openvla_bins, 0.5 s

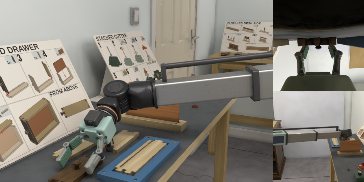R -136 162 736, -37 64 -67, 90 9 -42, 63. Camera 354, 0 -97 -23

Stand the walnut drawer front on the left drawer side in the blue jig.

128 130 129 128 128 128 61
